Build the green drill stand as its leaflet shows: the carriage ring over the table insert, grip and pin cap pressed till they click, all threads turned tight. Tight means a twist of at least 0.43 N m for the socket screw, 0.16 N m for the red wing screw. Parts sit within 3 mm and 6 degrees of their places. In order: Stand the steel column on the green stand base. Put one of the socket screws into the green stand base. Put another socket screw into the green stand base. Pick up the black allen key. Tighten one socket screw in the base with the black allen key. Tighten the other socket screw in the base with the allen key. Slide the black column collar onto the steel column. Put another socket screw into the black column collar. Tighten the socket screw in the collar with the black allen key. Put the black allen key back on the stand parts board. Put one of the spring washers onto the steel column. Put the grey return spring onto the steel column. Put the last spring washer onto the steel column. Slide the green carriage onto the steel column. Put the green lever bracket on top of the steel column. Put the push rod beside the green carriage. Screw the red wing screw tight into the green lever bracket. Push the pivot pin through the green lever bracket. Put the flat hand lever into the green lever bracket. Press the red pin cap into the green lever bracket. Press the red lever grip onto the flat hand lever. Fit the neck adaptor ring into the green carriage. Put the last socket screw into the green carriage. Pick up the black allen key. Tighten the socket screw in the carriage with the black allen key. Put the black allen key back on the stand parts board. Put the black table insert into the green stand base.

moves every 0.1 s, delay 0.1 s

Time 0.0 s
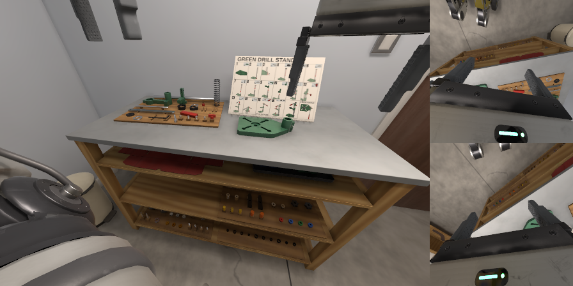C535 R545519307500600500420500559110e570479241 L461499317500600500419500559110e409478280 E536534

hold
R500498500 L500498500
R500492500e500492500 L500492500e500492500
R500485500e500484500 L500485500e500484500
R500479500e500479500 L500479500e500479500
R500474500e499479501 L500474500e502477500
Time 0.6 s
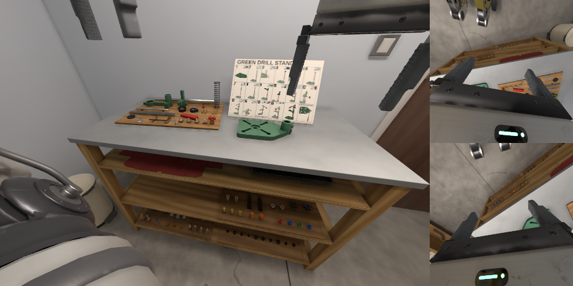C535 R545519307500600500420500559110e570480241 L461498317500600500419500559110e410479280 E536534

R500474500e498478501 L500474500e502477500
R500478500e499479500 L500478500e500479500
R500480500e500479500 L500481500e500480500
R500479500e500480500 L500480500e500479500
R500480500e500480500 L500480500e500480500
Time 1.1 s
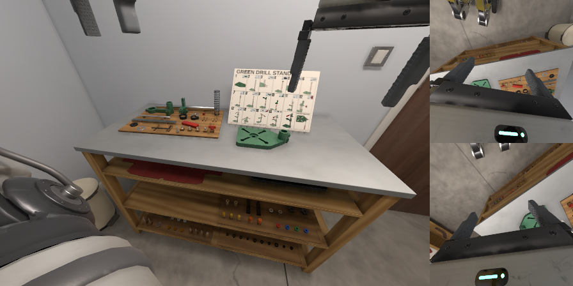C535 R545517307500600500420500559110e569479241 L461497317500600500419500559110e410477280 E536534

R500481500e500480500 L500480500e500480500
R500481500e500480500 L500480500e500480500
R500480500e501480500 L500481500e500480500
R500483500e502480500 L500484500e498481500
R500489500e502483499 L500489500e497485501
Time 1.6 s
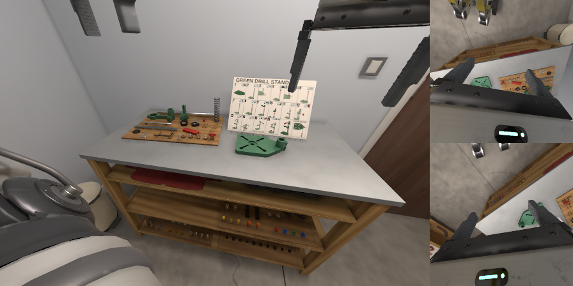C535 R545518307500600500420500559110e570479241 L461498317500600500419500559110e410478280 E536534

hold
hold
hold
hold
hold
hold
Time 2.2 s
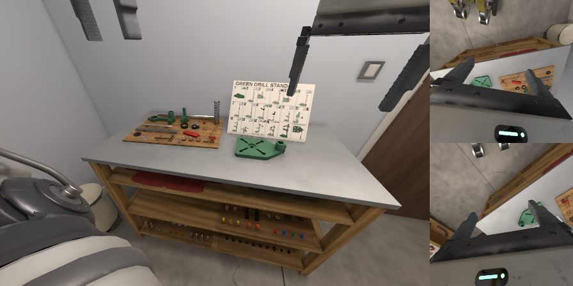C535 R545519307500600500420500559110e570479241 L461499317500600500419500559110e409478280 E536534

L500500501
L499501503501500500500
L498503507502501499500
L497505510503501499500
L497506513504501498500
L496507516506501498500
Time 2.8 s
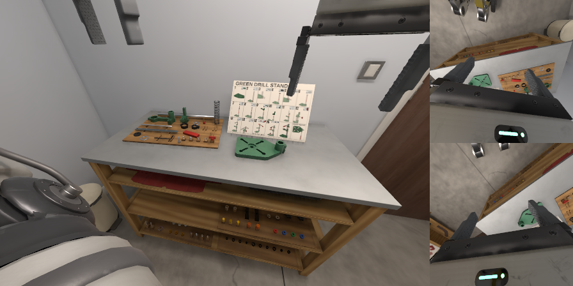C535 R545519307500600500420500559110e570479241 L460500320501600504420499560110e408479281 E536534

L496509519507502498500e490512510
L496510522508503498500e489514512
L496511526509503497500e489516512
L496511528510503497500e489518512
L497512530511504497500e489520514
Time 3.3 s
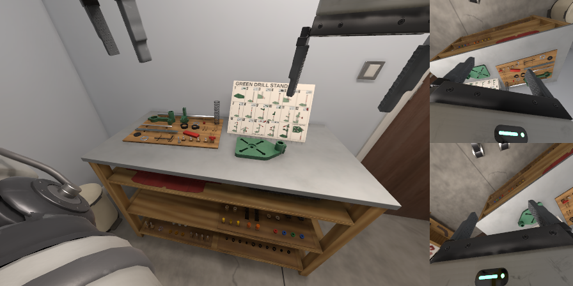C535 R545519307500600500420500559110e570479241 L458506332507598518423494563110e403486286 E536534

L499512532513505497500e489522515
L500512534514506496500e489525515
L501511536516506496500e489528516
L504511537517506496500e490530517
L507509537518507496500e492532518
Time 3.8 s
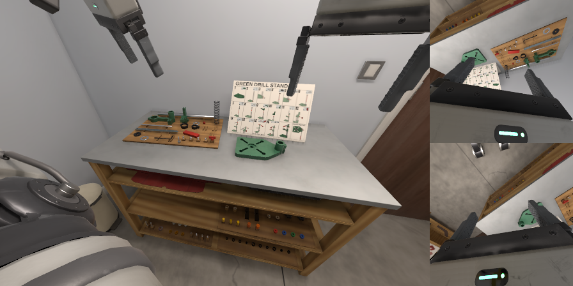C535 R545519307500600500420500559110e570479241 L458513352517588544429480568110e397502296 E536534

L509506537520508496500e495534519
L512502536522508496500e497537520
L515499534523508496500e499539520
L518495532525509496500e502539519
L521490529527509496500e506542520
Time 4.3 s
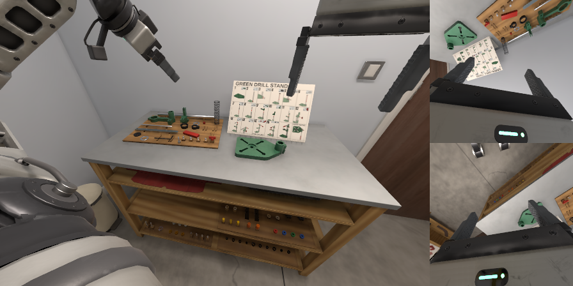C535 R545519307500600500420500559110e570479241 L466513371532562571437458566110e395522306 E536534

L523484524528508495500
L524480518529508494500
L524473511531507494500e518545519
L522468506532505494500e521541517
L518461504531502493500e519531514
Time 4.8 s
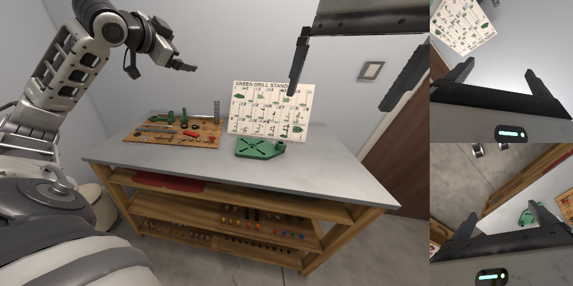C535 R545519307500600500420500559110e570479241 L477503379546519587440435546110e401540314 E536534

L513455503530499492500e513516510
L512452499530499492500e508505507
L514454492531501494500e506500505
L518458485531503497500e506497505
L523464477530505500500e505497505
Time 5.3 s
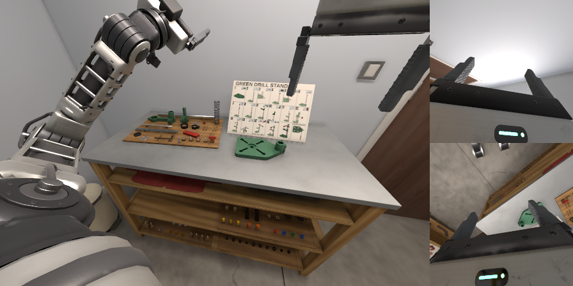C535 R545519307500600500420500559110e570479241 L485479378547464581432427507110e408548320 E536534

L528471471530507503500e505497505
L533480466530508507500e506495505
L537490462528509511500e504495504
L540501460527510514500e505494504
L542512461525510517500e504496504
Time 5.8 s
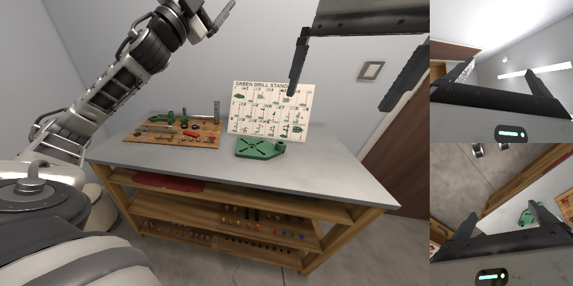C535 R545519307500600500420500559110e570479241 L505468358565435540441424473110e411545323 E536534

L542523464523509520500e505496504
L541532468522508523500e502495503
L539541474520507525500e502495503
L535548480518505526500e503495503
L530554487516503527500e504496503
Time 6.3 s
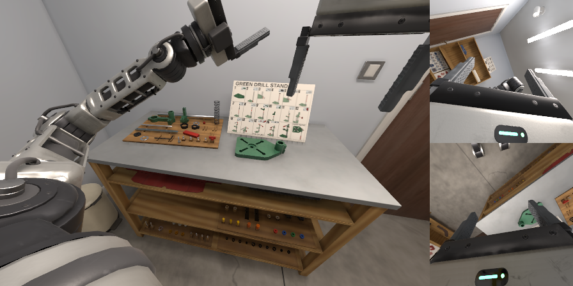C535 R545519307500600500420500559110e570479241 L524484342589456509465420451110e413543325 E536534

L525558494515501528500e504494503
L519559501514499528500e501493502
L513558507513496528500e501494502
L506556513511494527500e502495502
L501554517510493525500e503496502
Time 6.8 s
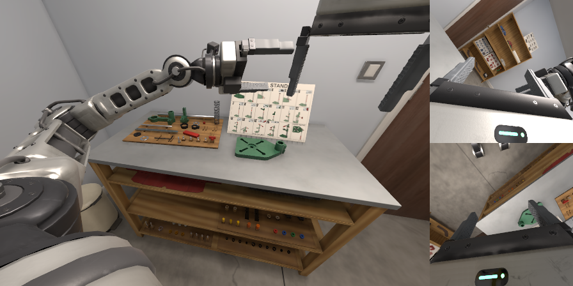C535 R545519307500600500420500559110e570479241 L535515341600504505506429430110e414540326 E536534

L496550521510491524500e503495502
L493544524510490523500e501494502
L491537523510490520500e502494502
L491530520511492518500
L493523516511493515500
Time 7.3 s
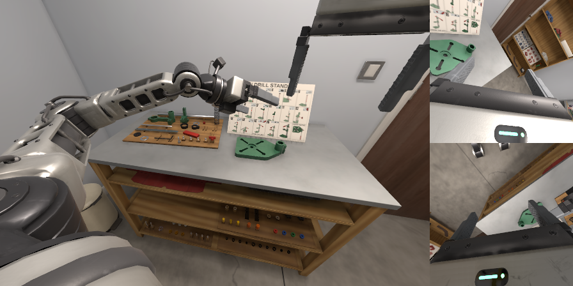C535 R545519307500600500420500559110e570479241 L532541354586543527546457422110e416537327 E536534

L496515513512495513500
L499511509512496511500
L500507508512497509500e509496505
L500504507510497508500e506496504
L499502506509497507500e507496504
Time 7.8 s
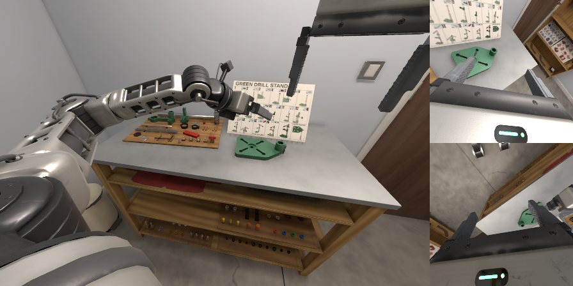C535 R545519307500600500420500559110e570479241 L531546359575550543558482420110e420537329 E536534

L499501505508497505500e507496503
L500500505507498504500
L500500504506498503500
L500500503504499503500
L500500502503499502500
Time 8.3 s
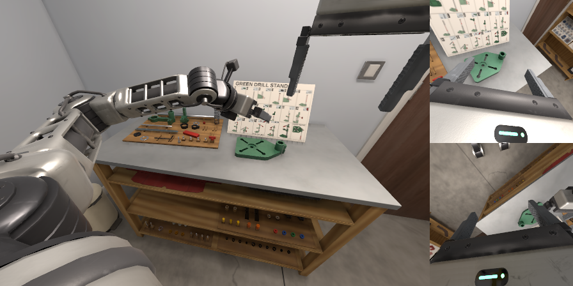C535 R545519307500600500420500559110e570479241 L531546362569550553562498422110e423535331 E536534

hold
hold
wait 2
R502501502501499499500
R506502504503498498500
R510504507505496497500
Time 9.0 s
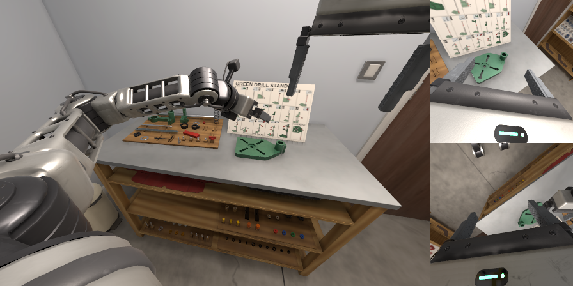C535 R545519307501600500419501559110e570479241 L531546362568550554562500422110e423535331 E536534

R515505511506494495500
R519506515508491493500
R523506517510488491500
R527506519512486488500
R530505522513483486500
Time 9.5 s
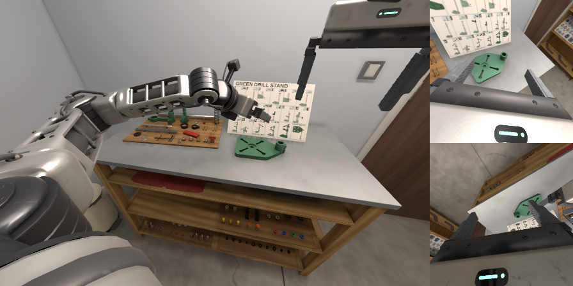C535 R554522314511598514412503547110e574480239 L531546362568550554562500422110e423535331 E536534

R531503524514480483500
R532500525514477481500
R530497525514473478500
R526495525513470475500e515501487
R521494524513468472500
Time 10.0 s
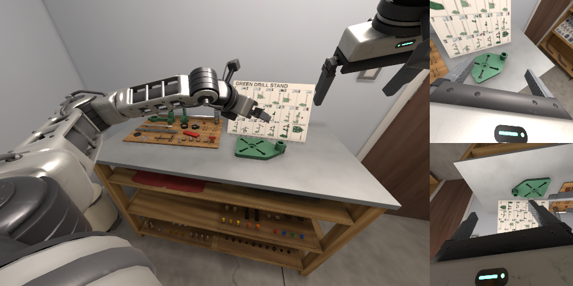C535 R571523327529584546404526512110e582482235 L531546362568550554562500422110e423535331 E536534

R514492521512465469500
R505491518511462466500
R496491513511461465500
R493490507511464464500
R499487501512470464500
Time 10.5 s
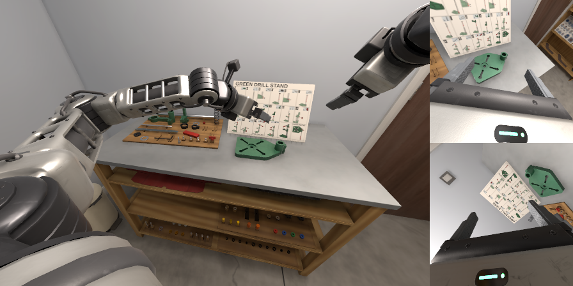C535 R576519337526553581444576468110e592484227 L531546362568550554562500422110e423535331 E536534

R507484497512476466500
R512483493511481467500
R511485490511483467500
R507488487511484467500
R504493485510484467500
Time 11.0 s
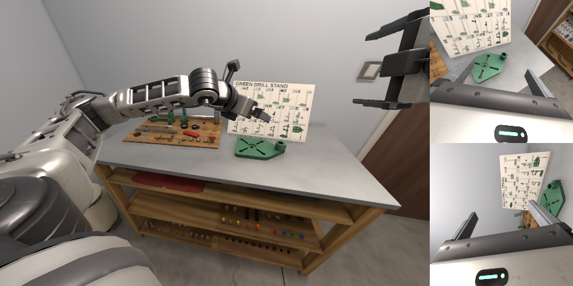C535 R579511335509523597517596476110e601489215 L531546362568550554562500422110e423535331 E536534

R500496483509485467500
R498500482508486468500
R496504481507487469500
R495507480507488470500
R494508480506489472500
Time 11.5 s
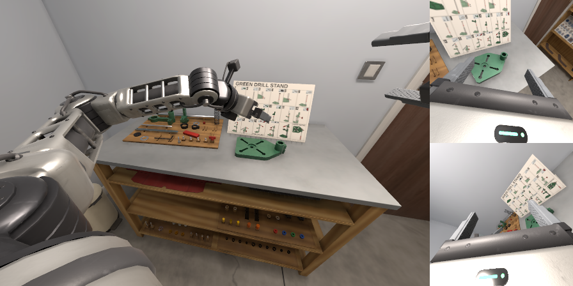C535 R579510325490507599572569502110e609497204 L531546362568550554562500422110e423535331 E536534

R494510481505490474500e505509483
R493511482505491476500e504509484
R494512484505492479500e504510486
R495511485504493481500e504510488
R496510487503494483500
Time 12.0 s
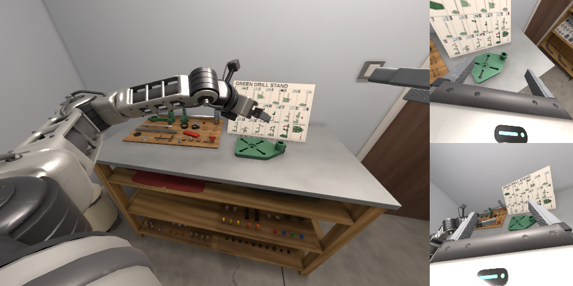C535 R575516315474506596594523524110e613504193 L531546362568550554562500422110e423535331 E536534

R497509489502495486500
R497508492502496489500
R498506494502497492500
R499504496501498495500
R499502498500499497500
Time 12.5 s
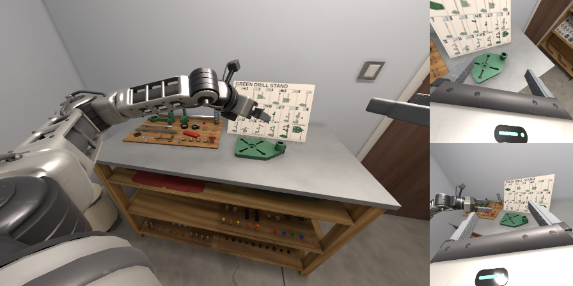C535 R574520310468508594595501532110e614508189 L531546362568550554562500422110e423535331 E536534

hold
R500500500
hold
hold
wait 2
Re501504500
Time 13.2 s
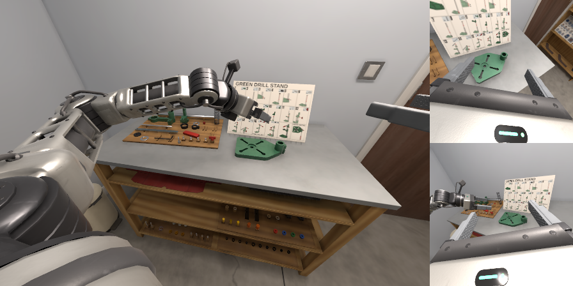C535 R573521309468509594595500532110e614508189 L531546362568550554563500422110e423535331 E536534

hold
Re502506500
hold
Re503507500
hold
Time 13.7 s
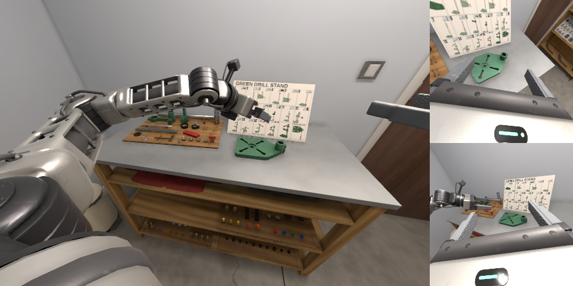C535 R573520309468509594595500532110e614509189 L531546362568550554563500422110e423535331 E536534

hold
Re502506500
hold
Re503509501
hold
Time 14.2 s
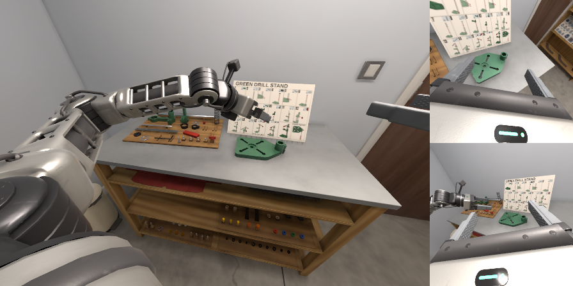C535 R573520309468509594595500532110e615512189 L531546362568550554562500422110e423535331 E536534

Re503511501
Re504515501
Re504516502
Re504516502
Re504519503
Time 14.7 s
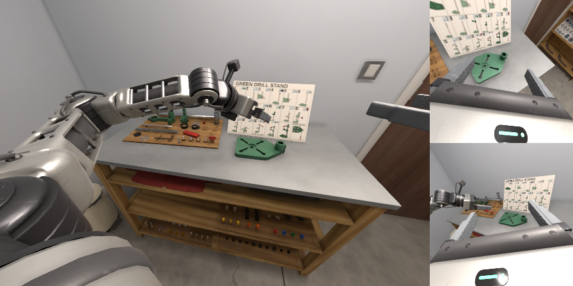C535 R573521309468509594595500532110e617519190 L531546362568550554563500422110e423535331 E536534

Re504522503
Re503523505
Re503527506
Re502525507
hold
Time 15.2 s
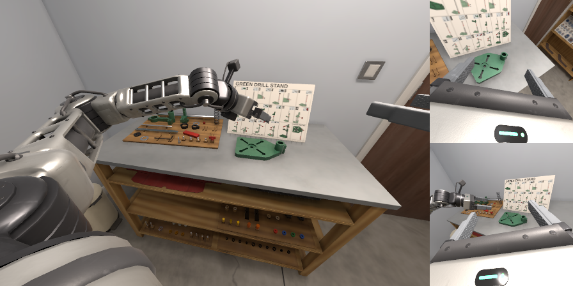C535 R573521309468509594595500532110e619531193 L531546362568550554562500422110e423535331 E536534

hold
hold
B502500503
B506500512
B513500525
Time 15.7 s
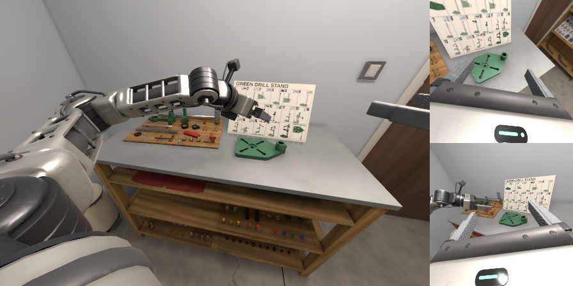C535 R573520309468509594595500532110e619534194 L531546362568550554563500422110e423535331 E536534

L499501501 B520501538
R500501502 B526501549
L499501501 B530502558
L499500501 B534502566
B537502572
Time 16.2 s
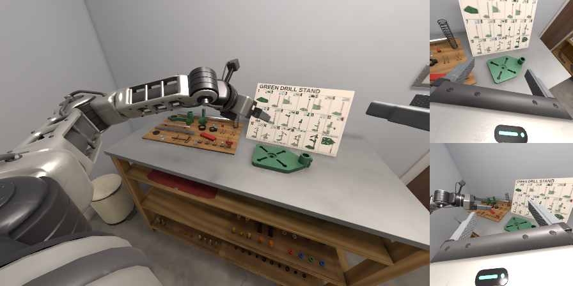C535 R573520310468509594595500532110e617534189 L530546362568550554563500422110e425535331 E536534

R499500501 B539503576
L500500500 B540503577
B539503575
B537502571
B534502565
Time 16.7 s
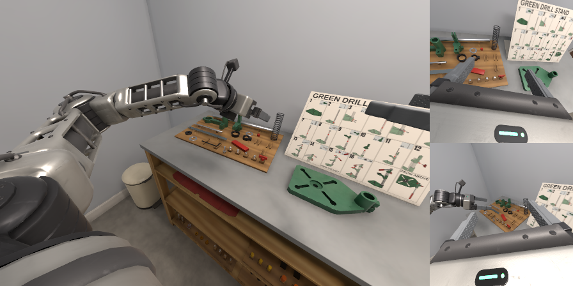C535 R573520310468509594595500532110e617534189 L530546362568550554563500422110e424535331 E536534

B529502557
R500500499 B524501547
B518501536
R501500498 L501499499 B512500523
L501500499 B505500510
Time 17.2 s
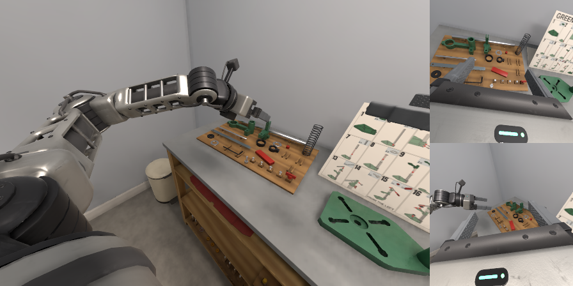C535 R573520309468509594595500532110e619534192 L530546362568550554562500422110e423535331 E536534

R501499498 B501500498
B499500488
L501500500 B500500479
B501500470
L501500500 B501500462
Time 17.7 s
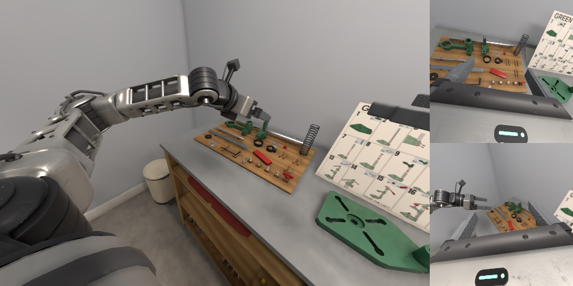C535 R574520309468509594595500532110e619534193 L531546362568550554562500422110e423535331 E536534

R501500500 B501500455
R501500499500501500500 B501500448
L501500500 B501500441
B501500434
B501500429
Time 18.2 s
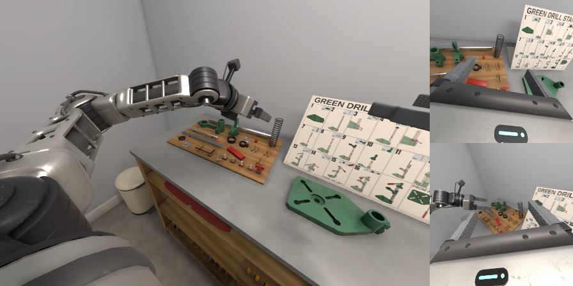C535 R574520309469509595595500531110e619534193 L531546362568550554562500422110e424535331 E536534

B501500425
L501500499 B502500422
B502500420
B501500418
B501500417
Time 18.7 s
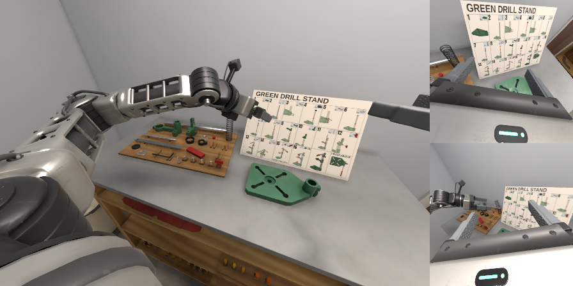C535 R574520309469509595595500531110e620534197 L531546362568550554562500422110e420535329 E536534

R500500499 B501500418
B502499420
B501499422
B501500425
B501500430
